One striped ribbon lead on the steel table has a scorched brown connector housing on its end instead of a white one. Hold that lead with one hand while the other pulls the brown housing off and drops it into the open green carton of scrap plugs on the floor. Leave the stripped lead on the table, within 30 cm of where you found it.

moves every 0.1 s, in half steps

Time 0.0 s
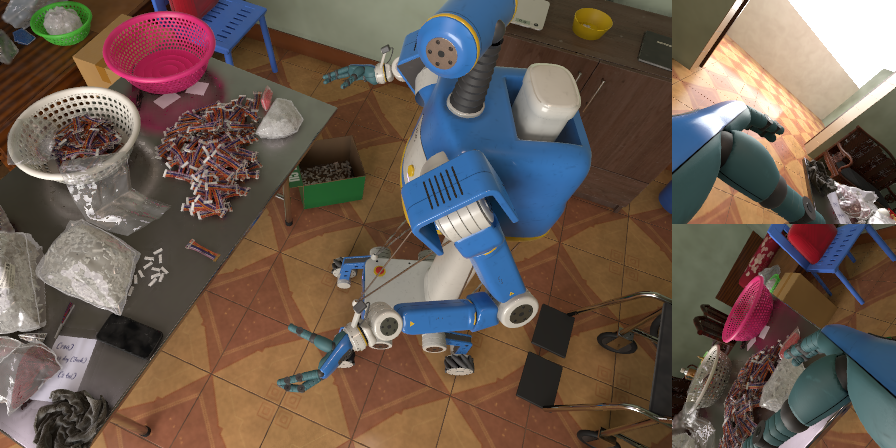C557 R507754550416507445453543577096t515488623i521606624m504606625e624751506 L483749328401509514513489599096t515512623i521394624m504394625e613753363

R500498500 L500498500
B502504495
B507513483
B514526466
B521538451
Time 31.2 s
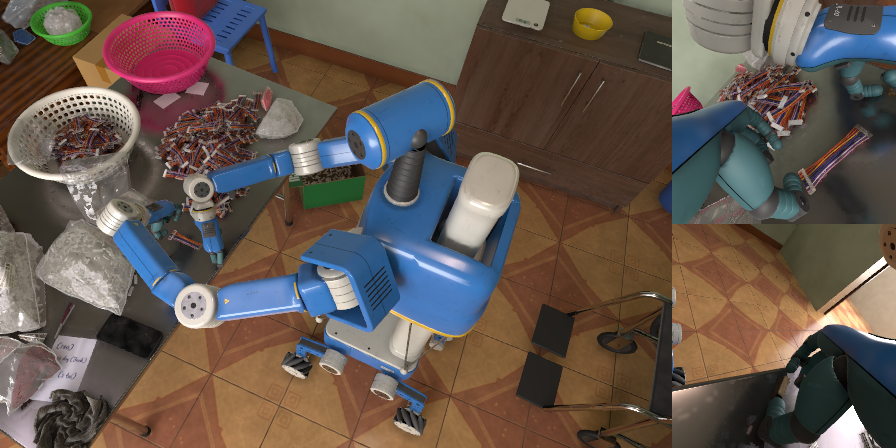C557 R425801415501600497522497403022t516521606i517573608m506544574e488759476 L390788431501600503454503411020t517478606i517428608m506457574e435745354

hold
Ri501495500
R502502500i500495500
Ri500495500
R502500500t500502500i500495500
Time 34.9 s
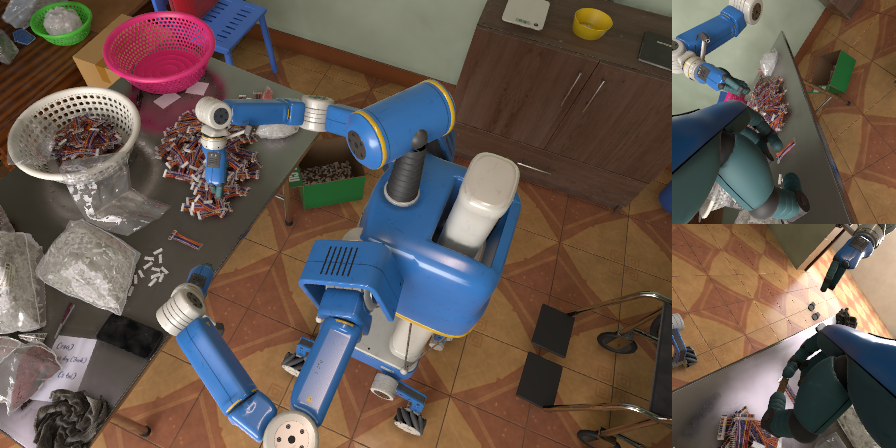C557 R429762447497599510492509401012t517527607i518564608m507545565e494744505 L424764371469594513480507402020t517478606i517428608m506457574e488726283

R529468607510522503500 L556532408506490513500
R542464633513530504500 L571552383506484517500
R551466638513530506500 L573566383506484517500
R556474642513532506500 L565588396506484515500
R557482640513530504500 L555606414506486515500
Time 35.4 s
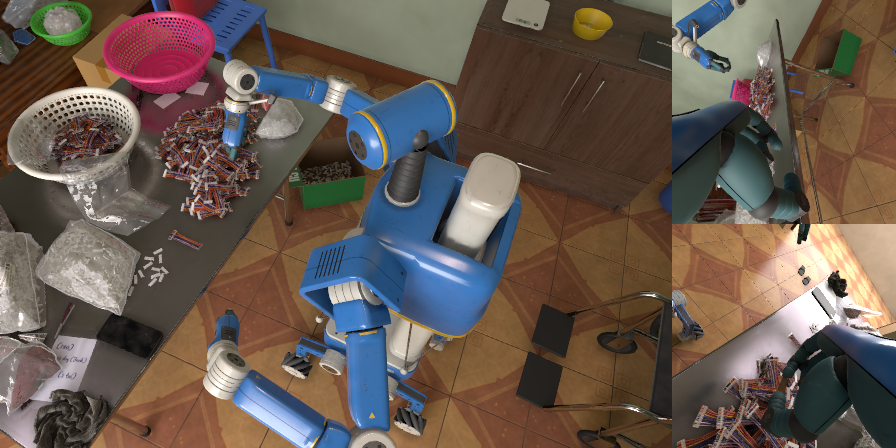C557 R440755480496598521467518407012t517527607i518564608m507545565e509741522 L439779344455588514491511401020t517478606i517428608m506457574e526750282

R561486639515532504500 L543626432506486513500
R565490634515530504500 L531634449506488511500
R570492632515532504500 L520616471503492508500
R574496631513532504500 L510588486
R580498628513532504500 L504546497
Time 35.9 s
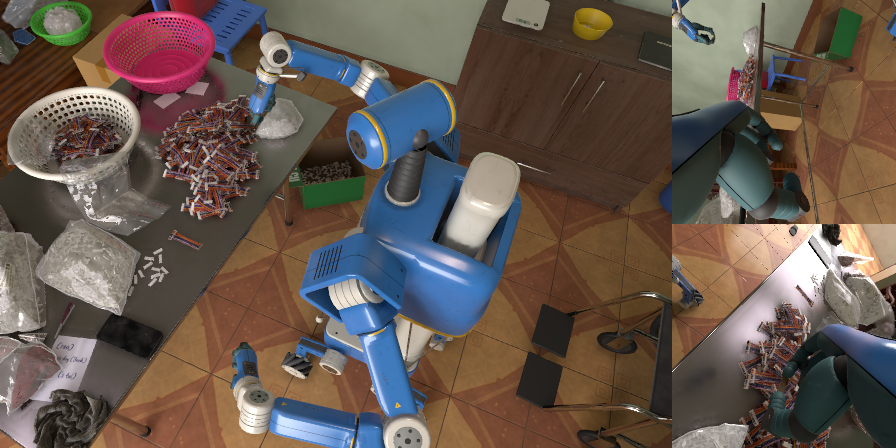C557 R456753513499595532443526422012t517527607i518564608m507545565e533739536 L445806335447584514496514401020t517478606i517428608m506457574e546763293

R586502626513530504500 L502518500
R589504619515530504500
R593506619515530504500
R596506614515532506500
R600508610513530504500e620482494
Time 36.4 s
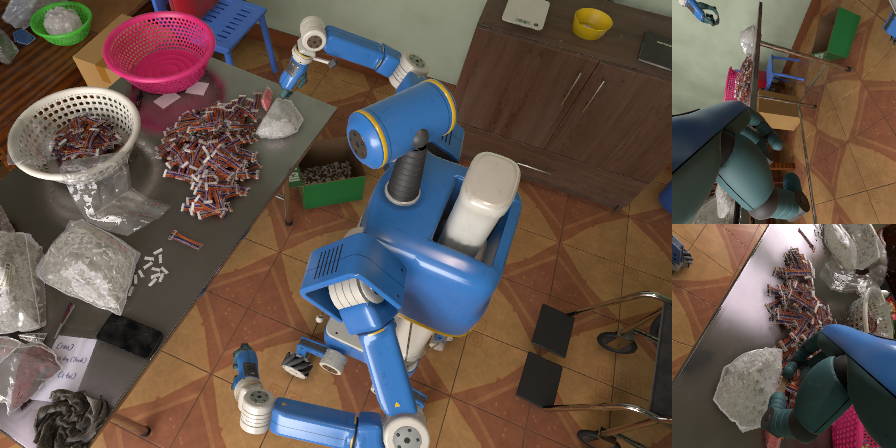C557 R477755542505591542424530442012t517527607i518564608m507545565e563734541 L445807336448584514496514401020t517478606i517428608m506457574e546764294

R596508600513526504500e611484487
R589508587508520503500e591488484
R574508567506514501500e569492485
R557506551
R536504529
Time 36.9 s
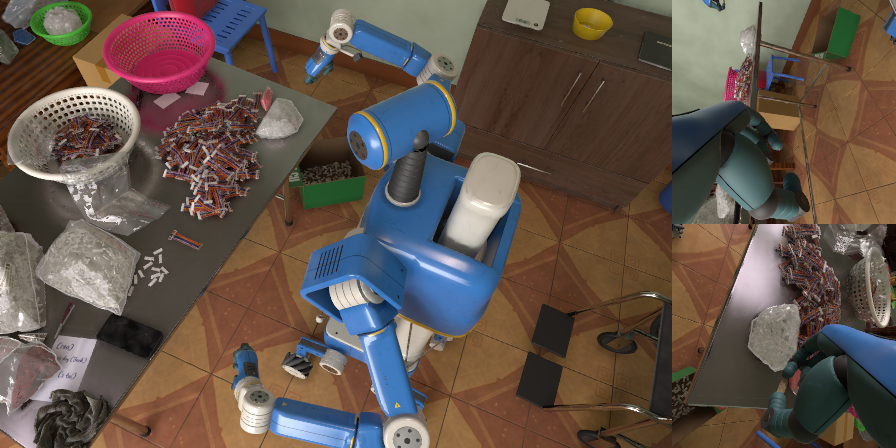C557 R494757559508589546417532454012t517527607i518564608m507545565e584733538 L445807336448584514497514401020t517478606i517428608m506457574e546765293

hold
hold
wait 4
R500498498 L500498498
hold
hold
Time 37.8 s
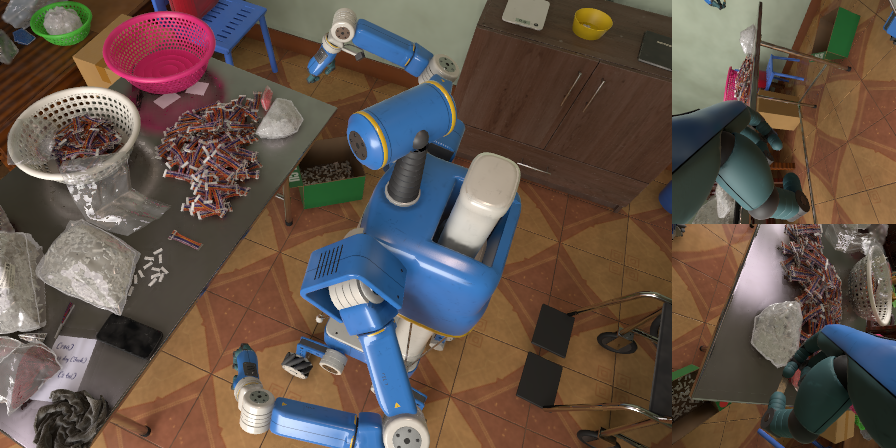C557 R496757561509588546417532454012t517527607i518564608m507545565e585733538 L445807335448584514497514401020t517478606i517428608m506457574e546765293

R500498498
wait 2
B499497502
B497489505
L502496500 B494479510
B491470514
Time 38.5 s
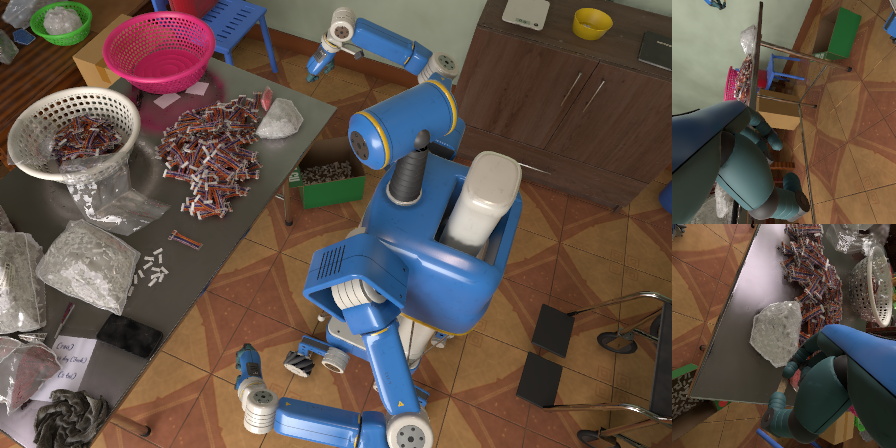C557 R496757562508588547418533453012t517527607i518564608m507545565e586733541 L448808336448584513498515401020t517478606i517428608m506457574e550765296

B489462518
B487454522
B485447526
B483441528
B482437530
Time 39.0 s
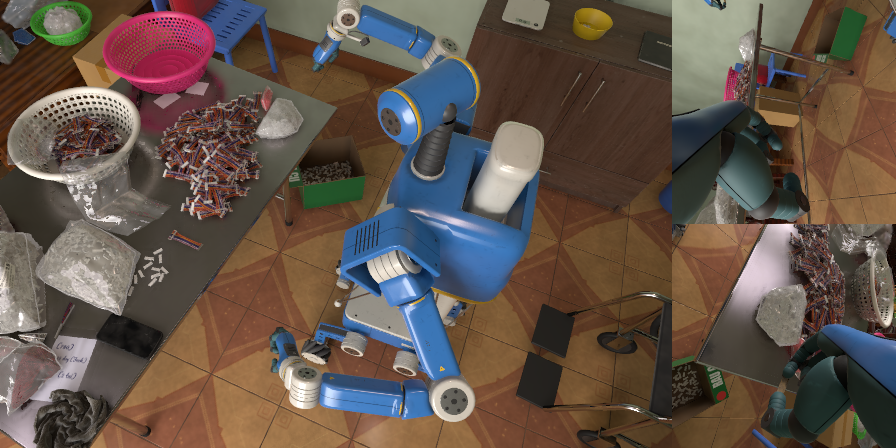C557 R500757578504588547422532446012t517527607i518564608m507545565e591733563 L471807348447584509506514401020t517478606i517428608m506457574e576764316

B482434532
B481431534
B481431533
B481431533
B482434532
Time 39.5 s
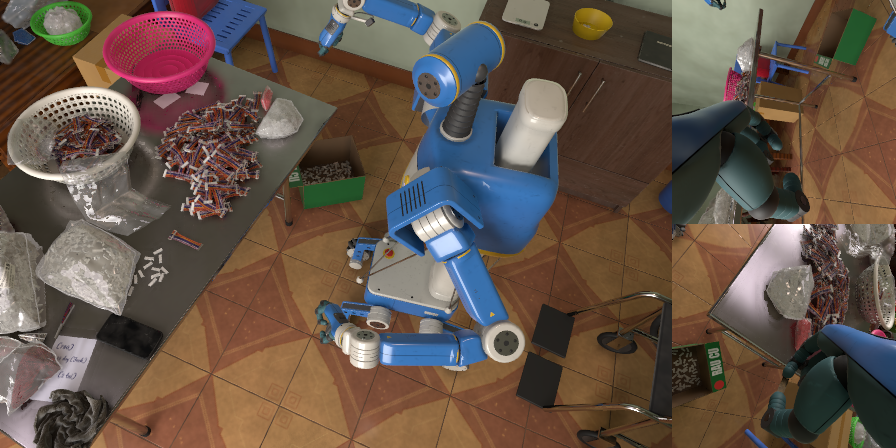C557 R503757599498588547429532437012t517527607i518564608m507545565e594733596 L501807368446584502518514403020t517478606i517428608m506457574e609765349

B483438531
B484443528
B485447526
B487454522
B489462518
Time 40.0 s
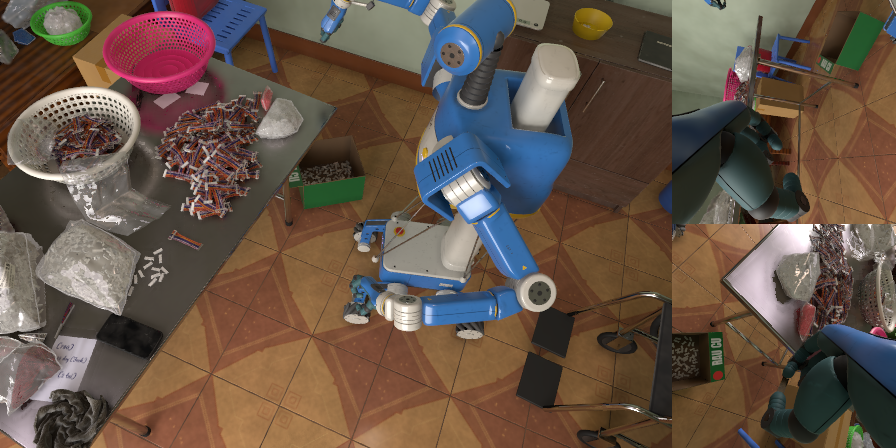C557 R503758617494589546436532430012t517527607i518564608m507545565e594733622 L525807387446584496528514405020t517478606i517428608m506457574e634765378

B492471514
B494480510
B497489506
hold
hold
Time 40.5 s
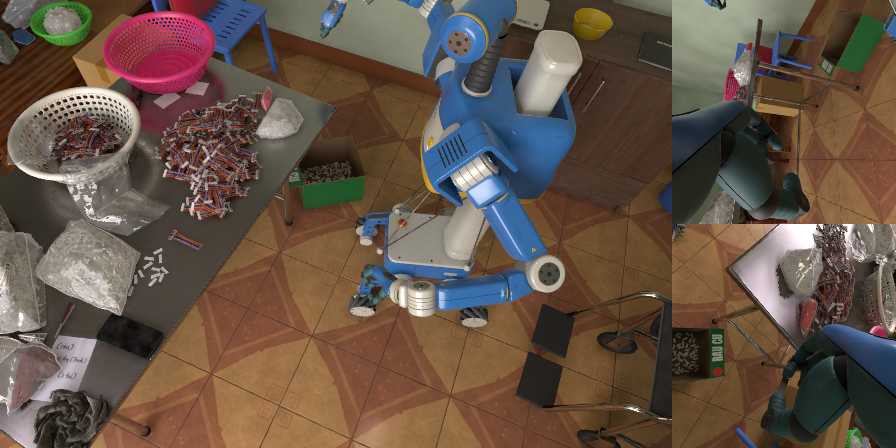C557 R502758623492589546438532428012t517527607i518564608m507545565e593733631 L532807393446584495531514406020t517478606i517428608m506457574e641765388

Rt500503498i500496499m500500499
hold
hold
hold
R502502500 L500502500
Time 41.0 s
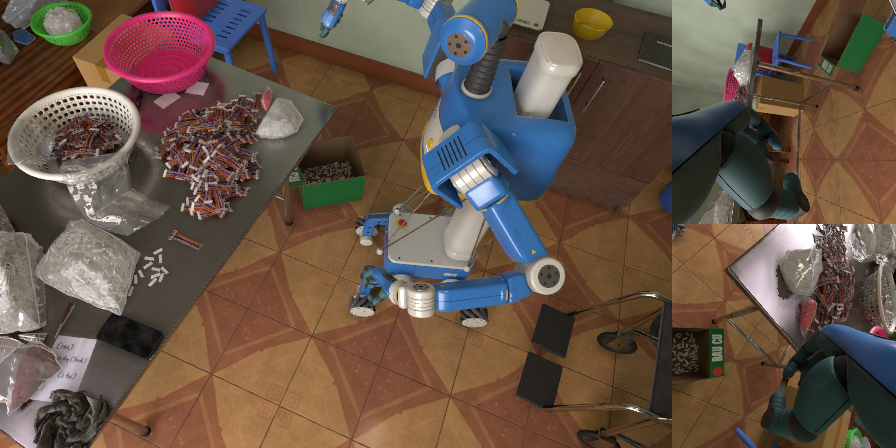C557 R502757622492588546438532428012t518528606i517565609m507545564e593733631 L531807393446584495531514406020t517478606i517428608m506457574e641765388

R502506498e500510500 L500508498e500510500
R502514498e500518500 L502518498e500520500
R500522498e498528500 L502524500e500528500
R500530500e498534500 L502532500e500534500
R502538500e500540500 L500538500e500540500
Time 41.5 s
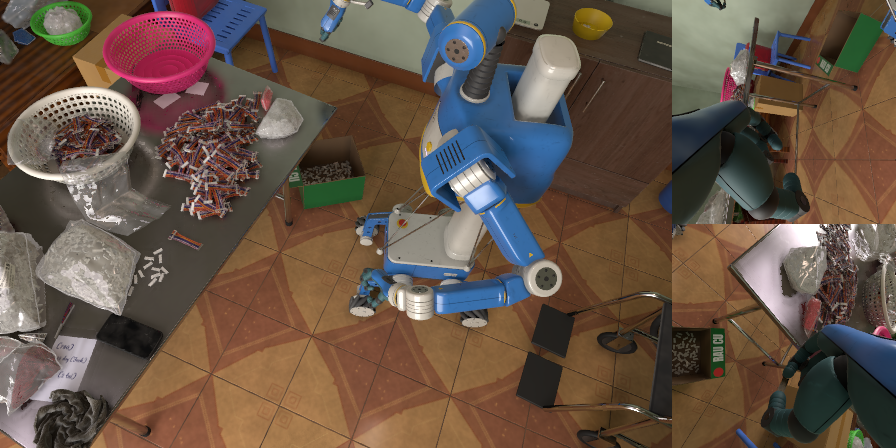C557 R502761622492588546438532428012t518528606i517565609m507545564e593738631 L531811393446584495531514406020t517478606i517428608m506457574e641769388

R502546500e502546500 L500546498e500546500
R502552498e502550500 L500552498e498550502
R502550498e502548500 L502552500e500548502
R502548498e500548500 L502550500e500548502
R502546500e500548500 L502548500e500546500
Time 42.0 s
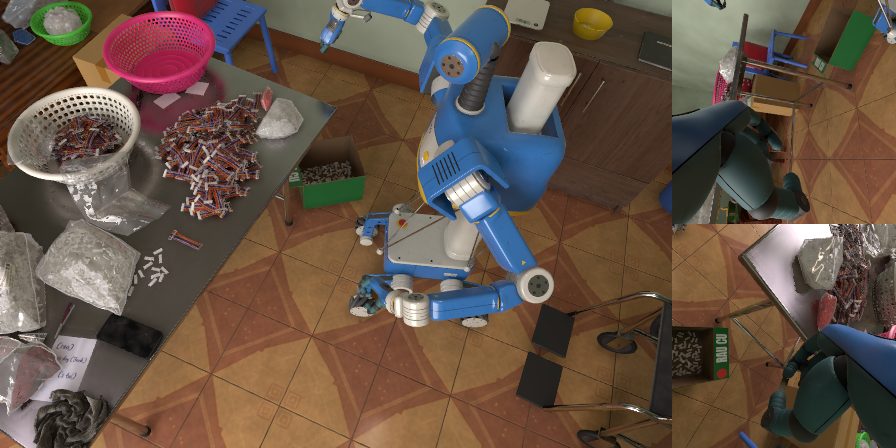C557 R502775622492588546438532428012t518528606i517565609m507545564e594749631 L531824393446584495531514406020t517478606i517428608m506457574e641781388

R500542500e500546500 L500542500e500546500
R500542500e500544500 L500542500e500544500
R500538500e500542500 L500540500e500542500
R502540498e500542500 L502540498e500542500
R502538498e500542500 L502540498e500542500
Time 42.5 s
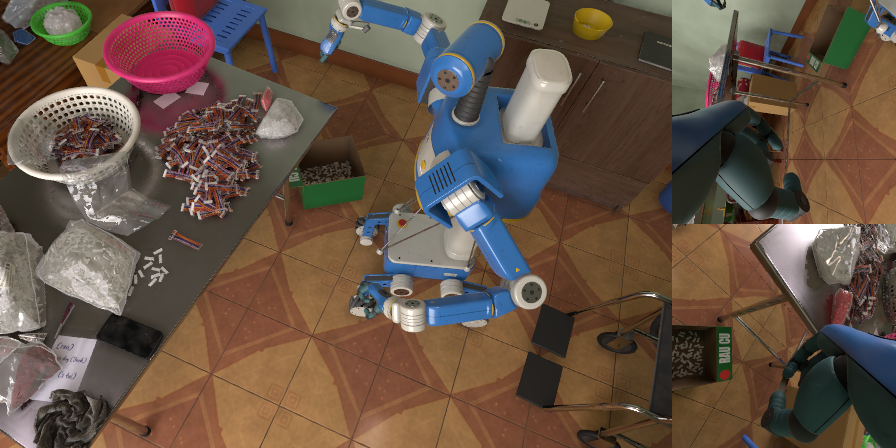C557 R502785622492588546438532428012t518528606i517565609m507545564e594760631 L531835393446584495531514406020t517478606i517428608m506457574e640791388

R502538498e500542500 L502540498e500542500
R502538500e500542500 L500540500e500542500
R502540500e500542500 L500540500e500542500
R502542500t499501499i501494498e500542500 L500542500e500542500
R500536500e500540500 L502538500e502540500
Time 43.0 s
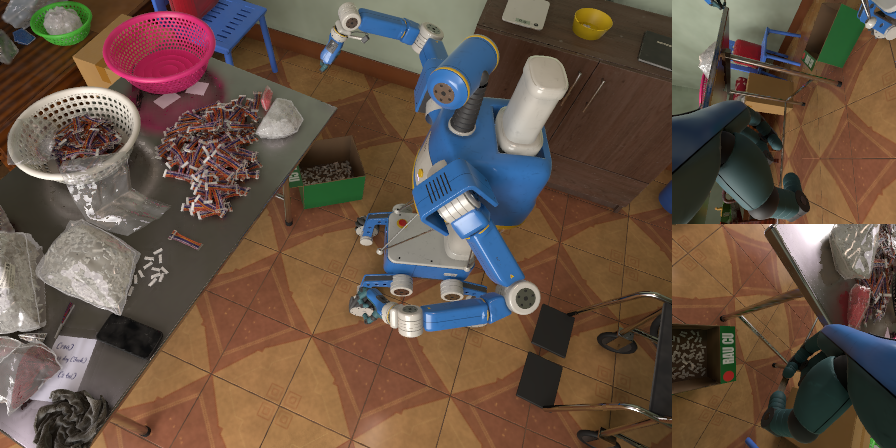C557 R502795622492588546438532428012t518528606i517565609m507545564e594770631 L531844392446584495531514406020t517478606i517428608m506457574e640802388

R500538500e498542500 L502538500e502542500
R500538500e498544500 L502540500e500544498
R502544500e500548500 L500546500e500548500
R502544498e500548500 L500546500e500548500
R502548498e502548500 L500548500e500548500
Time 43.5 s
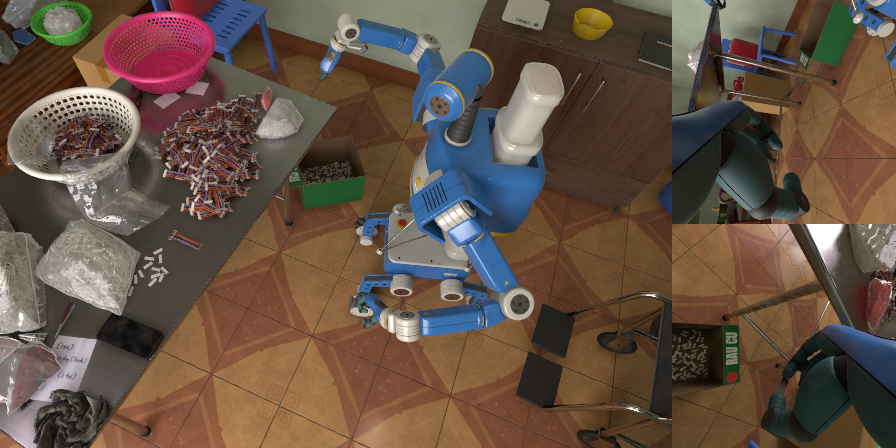C557 R502806622492588546438532428012t517527607i517564609m507545564e594781631 L531856393446584495531514406020t517478606i517428608m506457574e640813388

R502544500e500546500 L502544500e500546500
R502542500e500546500 L502542500e500546500
R500542500e500546500 L500542498e500546500
R500544498e500546500 L500544498e500546500
R500544500e500546500 L500546500e500544500
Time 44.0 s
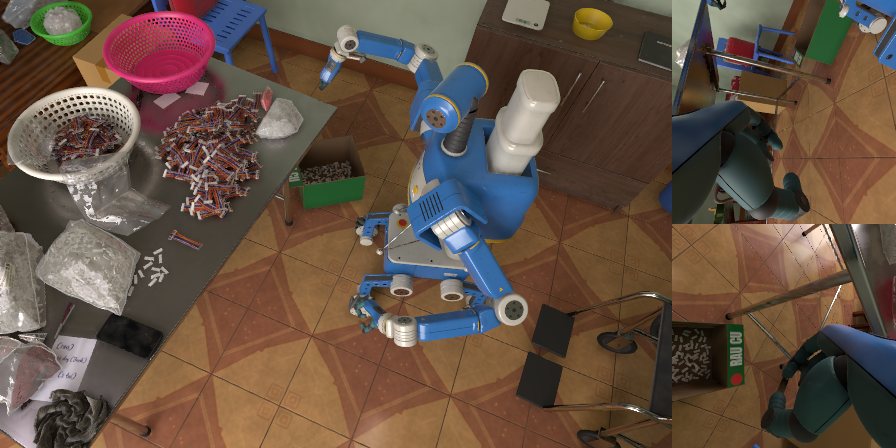C557 R502818622492588546438532428012t517527607i517564609m507545564e594792631 L531867392446584495531514406020t517478606i517428608m506457574e640824388

R502542500e500544500 L502544500e500544500
R502542500e500544500 L502542500e500544500
R502542500e500544500 L500542500e500546500
R500542498e500546500 L500542500e500546500
R500542500e500546500 L500544500e500546500
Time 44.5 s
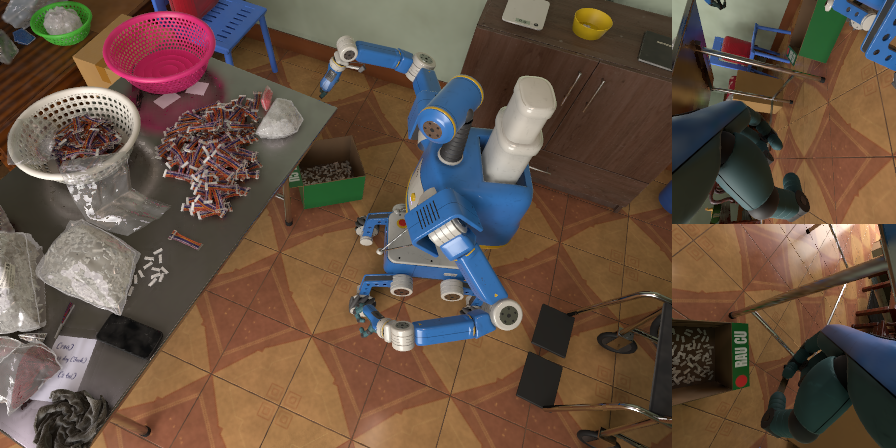C557 R502827622492588546438532428012t517527607i517564609m507545564e594803631 L531877393446584495531514406020t517478606i517428608m506457574e640835388

R500542500e500546500 L502544500e500546500
R502544500e500546500 L502546500e500546500
R502544498e500546500 L500546500e500546500
R502542498e500544500 L500542500e500544498
R500540500e500546500 L500540498e500546498
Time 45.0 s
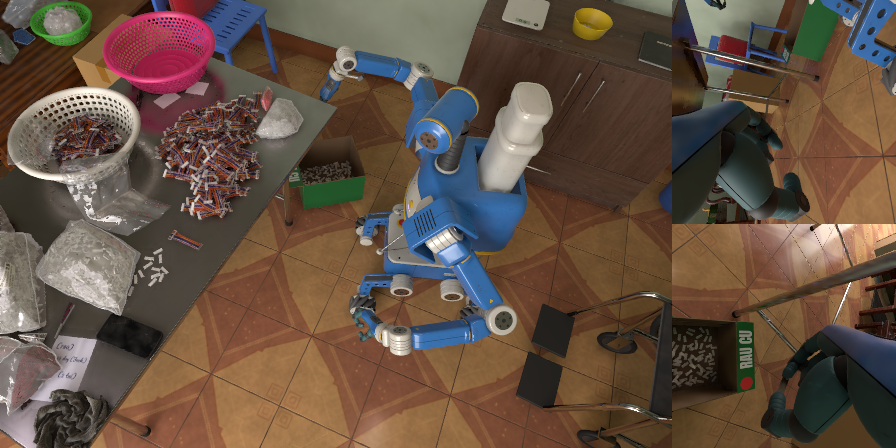C557 R502838622492588546438532428012t517527607i517564609m507545564e594814631 L531888393446584495531514406020t517478606i517428608m506457574e640845388

R500538500e498544500 L500538498e502546498
R500532500e498540500 L500532500e502542498
R502524500e498530500 L500524500e502532498
R502514500e500520500 L502516500e500520500
R502506500e500510500 L502510500
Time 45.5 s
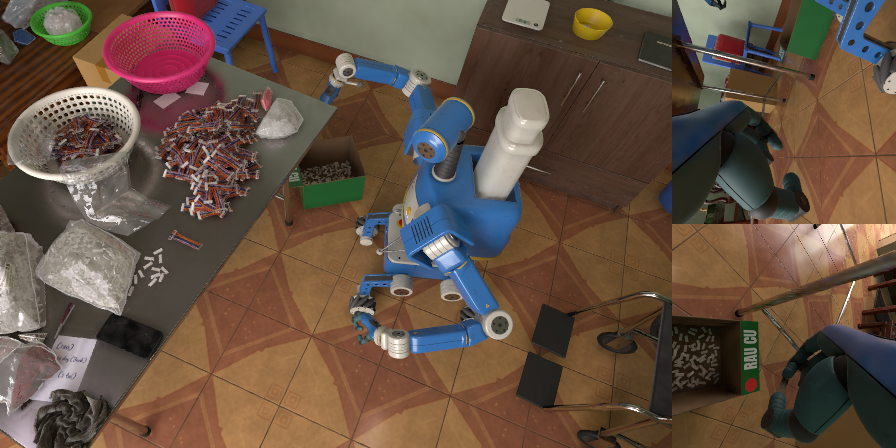C557 R502847622492588546438532428012t517527607i517564609m507545564e593822631 L531896392446584495531514406020t517478606i517428608m506457574e641854388

hold
hold
R500498500
hold
hold
R500526500500500498500
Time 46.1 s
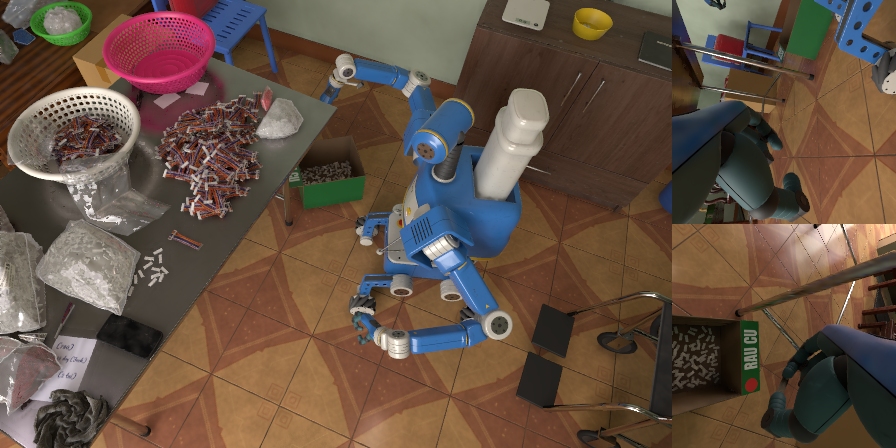C557 R502847622492588546438532428012t517527607i517564609m507545564e593823631 L531897393446584495531514406020t517478606i517428608m506457574e641855388

R498558502497500496500
R496594503495500495500
R495610505495500495500
R495622505495500495500
R497624505495500495500
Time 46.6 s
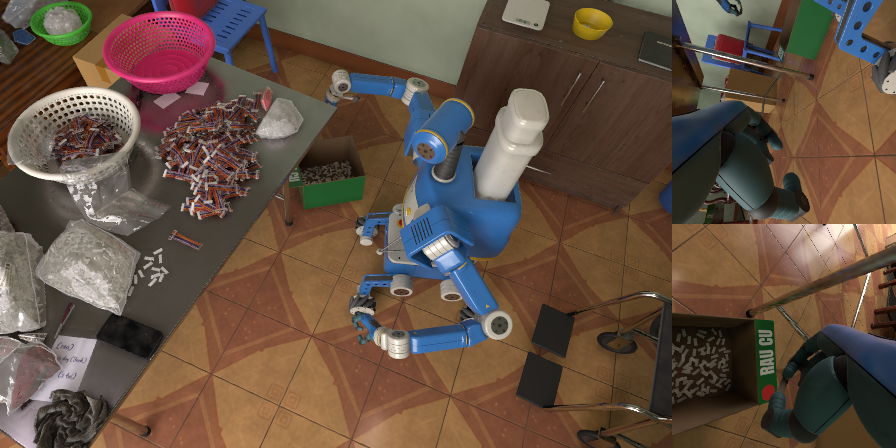C557 R501872623497590543440532427012t517527607i517564609m507545564e594832629 L531897393446584495531514406020t517478606i517428608m506457574e641855388

R496626503495500495500
R496624503495500495500
R496622503495500495500
R498622502493500495500
R498622502493500495500
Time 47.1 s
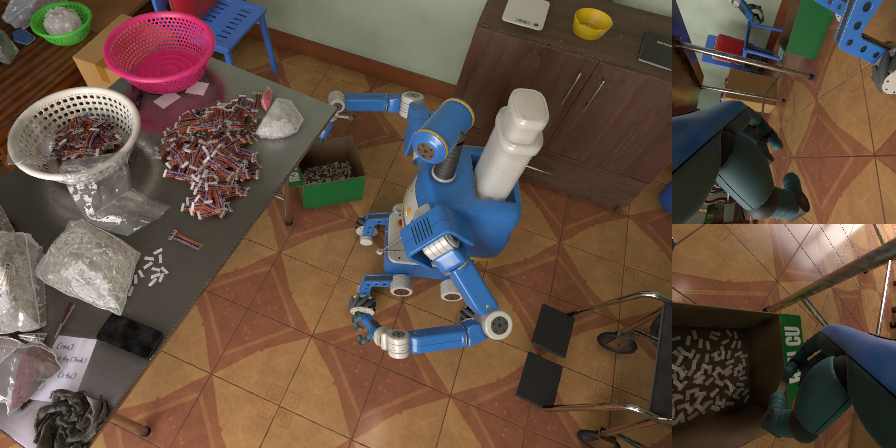C557 R500902624501592538441532426012t517527607i517564609m507545564e592846625 L531897393446584495531514406020t517478606i517428608m506457574e641855388

R498622502495500495500
R498622500497500494500
R498622500497500496500
R500624500
R500626500
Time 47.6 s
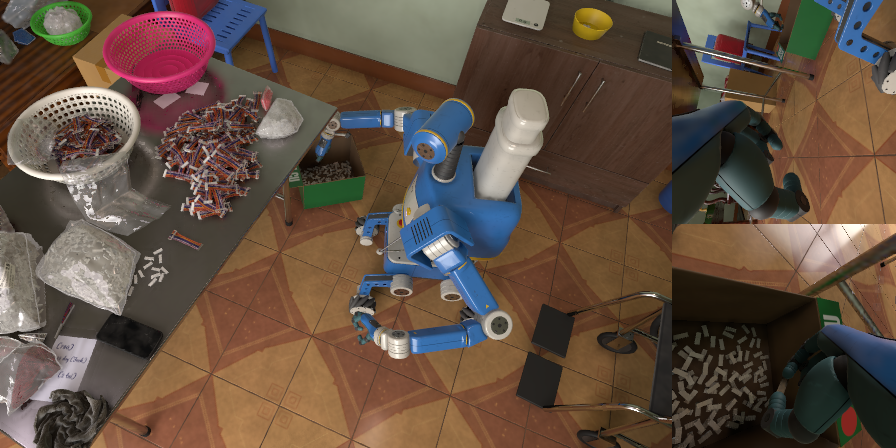C557 R500930624505593536442532425012t517527607i517564609m507545564e588859618 L531897393446584495531514406020t517478606i517428608m506457574e641855388

R500626500
R500626500
R502622500
R500614498
R500604500
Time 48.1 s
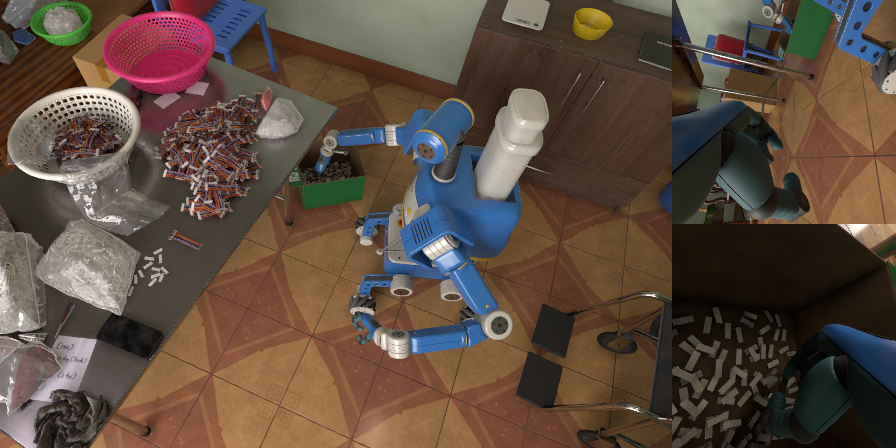C557 R500963624505593536442532425012t517527607i517564609m507545564e579871607 L531897393446584495531514406020t517478606i517428608m506457574e641855388

R500592500
R500574500
R500556500
R500530500
R500510500
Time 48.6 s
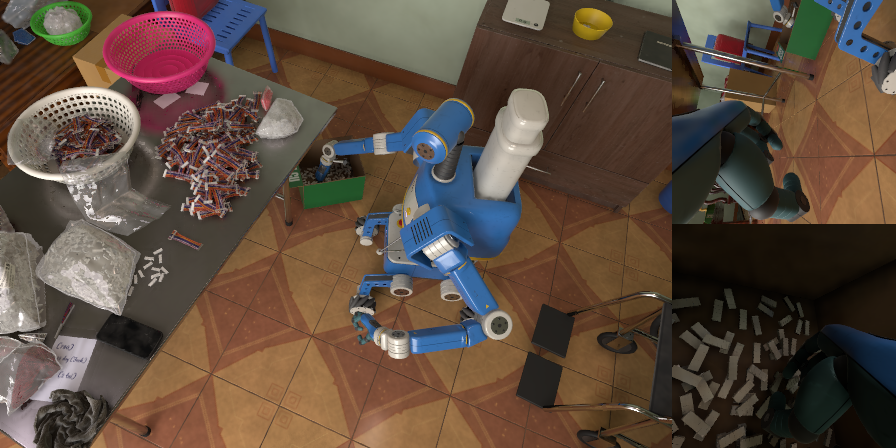C557 R500977624504593536442532425012t517527607i517564609m507545564e566875596 L531897393446584495531514406020t517478606i517428608m506457574e641855388

hold
hold
hold
Rt499501499i501497498
Rt499500500i500499500
Rt500498500i500502500
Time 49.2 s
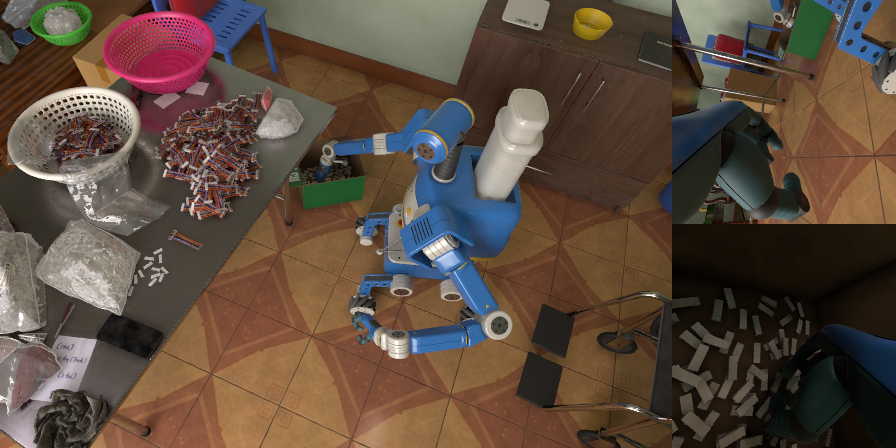C557 R500977624505593536442532425012t517527607i518564609m507545564e565875596 L531897392446584495531514406020t517478606i517428608m506457574e641855388

Rt500495501i499505500
Rt499491500i498512499m500499503
Rt498490501i498512499m500499505
Rt498493500m500500506
Rt500497500m500500506
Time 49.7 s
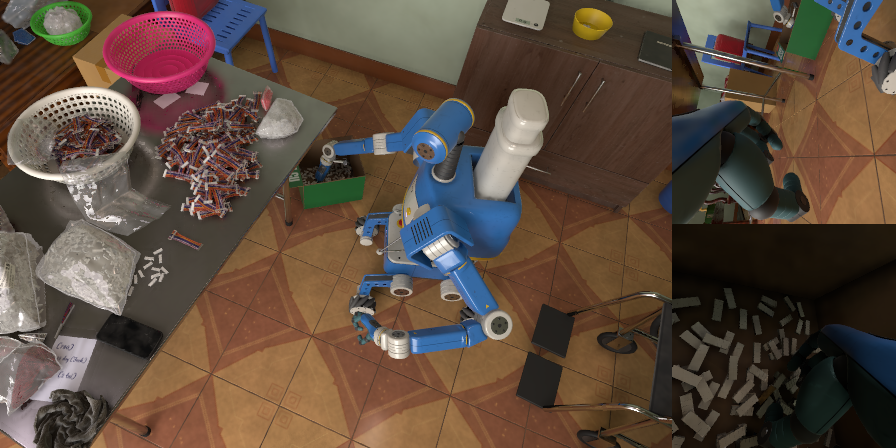C557 R500977624505593536442532425030t515516608i516577608m507544570e565875596 L531897393446584495531514406020t517478606i517428608m506457574e641855388

Rm500500505
hold
hold
Rm500500501
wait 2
R500482500
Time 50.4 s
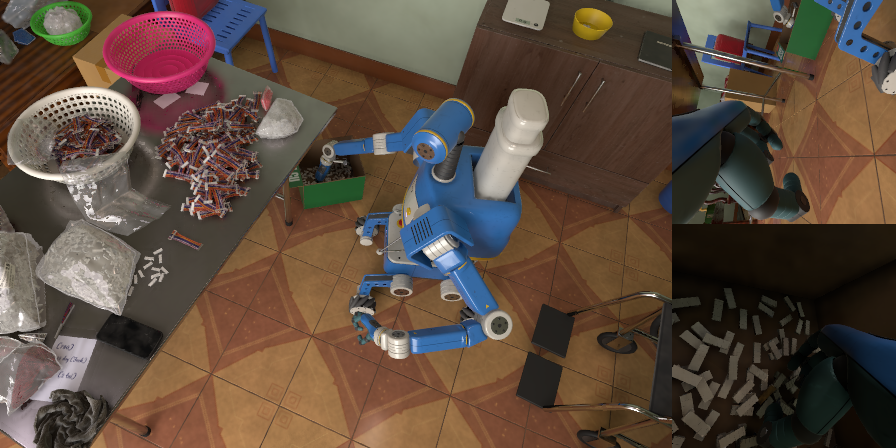C557 R500977624505593536442532425030t516516607i516578608m507544574e565875596 L531897393446584495531514406020t517478606i517428608m506457574e641855388

R500454500
R500416502
R500380502
R500354500
R500342498
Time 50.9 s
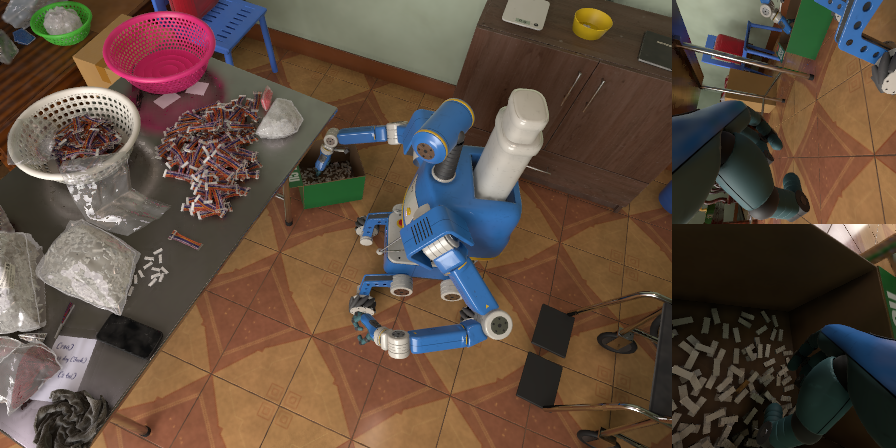C557 R500953624504593536442532425030t516516607i516578608m507544574e581870608 L531897393446584495531514406020t517478606i517428608m506457574e641855388

R500340498
R500342500
R500350500
R500362500
R500390500
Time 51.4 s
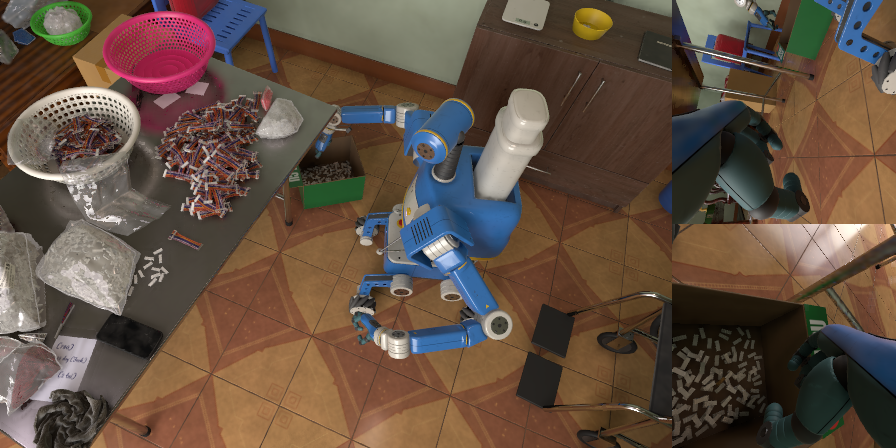C557 R500918624504593536442532425030t516516607i516578608m507544574e589856620 L531897393446584495531514406020t517478606i517428608m506457574e641855388

R500422500
R500452500
R500476500
hold
hold
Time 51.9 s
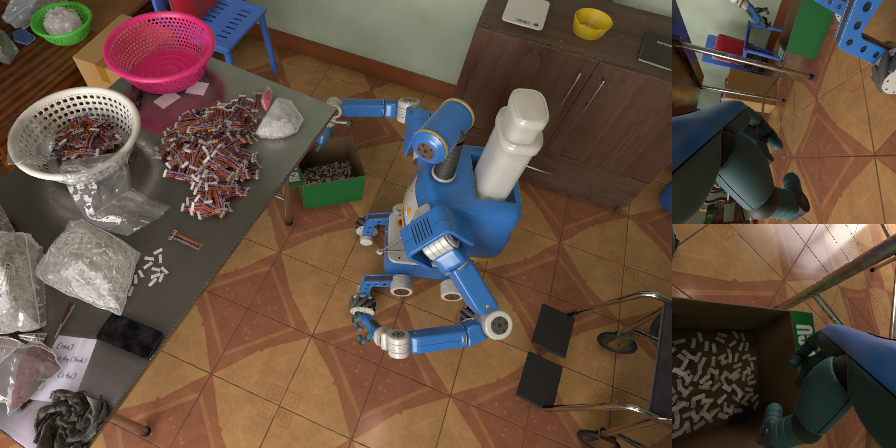C557 R500910624505593536442532425030t516516607i516578608m507544574e590851623 L531897393446584495531514406020t517478606i517428608m506457574e641855388

hold
hold
hold
hold
hold
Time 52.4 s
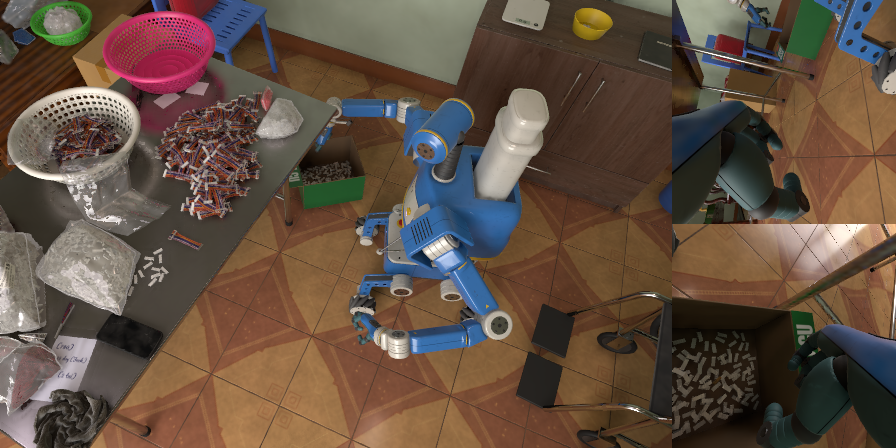C557 R500910624505593536442532425030t516516607i516578608m507544574e590851623 L531897393446584495531514406020t517478606i517428608m506457574e641855388

hold
hold
hold
hold
hold
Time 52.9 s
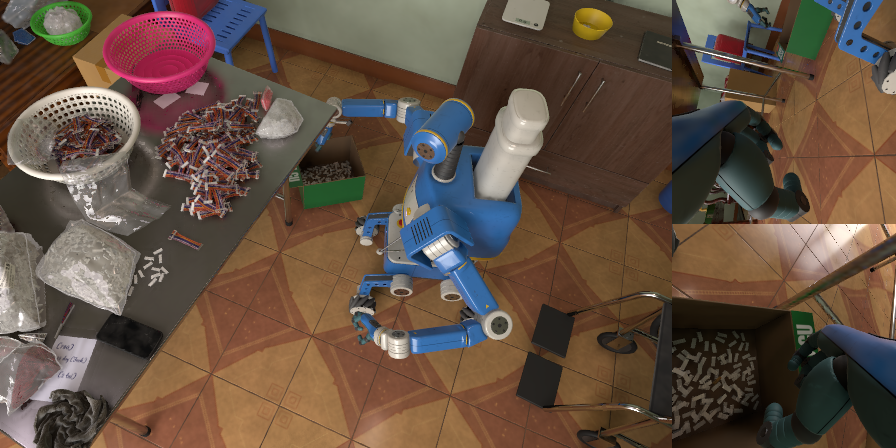C557 R500910624505593536442532425030t516516607i516578608m507544574e590851623 L531897393446584495531514406020t517478606i517428608m506457574e641855388

done
